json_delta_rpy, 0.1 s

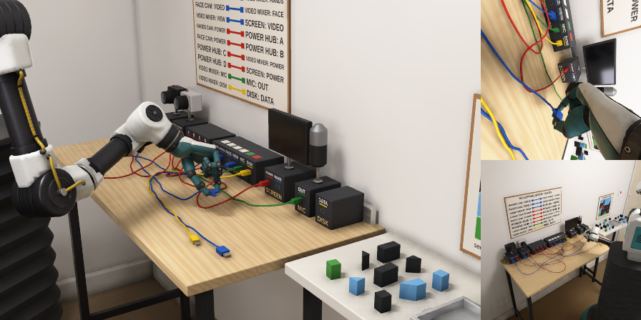R 376 -411 73, -17 -54 -83, 96 -30 -1, 7, tips 15 31 123, 16 63 125, 6 44 67, -10 40 60, -21 39 54. Base. Camera -801 -1184 600, 82 48 -31, 50 -87 -3

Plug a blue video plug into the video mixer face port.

{"arm": {"position": {"x": 11.8, "y": 8.7, "z": 6.5}, "rotation": {"roll": 0.0, "pitch": -0.2, "yaw": 6.1}, "grip": 0.00, "thumb": {"thumb_x": 0.4, "thumb_y": 1.8, "thumb_z": -0.5}, "index": {"index_x": 0.3, "index_y": -1.3, "index_z": -0.5}, "middle": {"middle_x": 0.0, "middle_y": 0.0, "middle_z": -1.0}}}
